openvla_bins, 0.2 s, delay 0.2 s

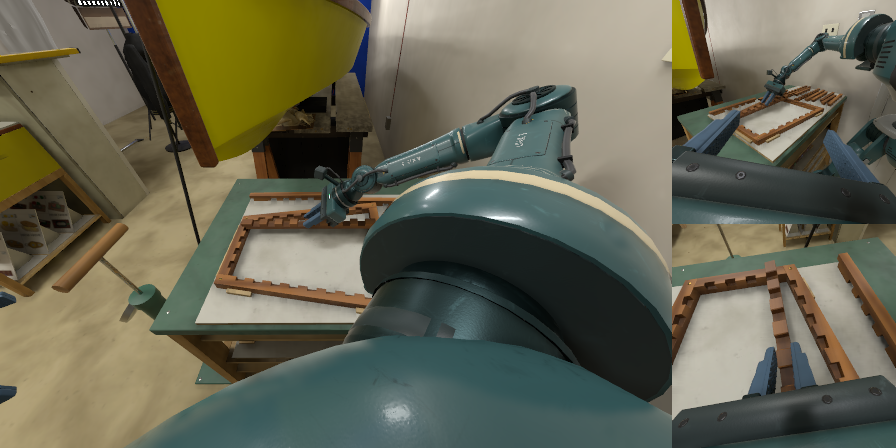R -77 -11 635, -73 44 52, -1 -77 64, 19. L -391 139 256, 78 -38 50, 60 68 -42, 110. Base. Head -53 43. Camera 493, 0 -73 -69

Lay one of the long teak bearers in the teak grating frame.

128 131 131 128 128 128 0 128 128 128 128 128 128 255 128 128 128 128 128
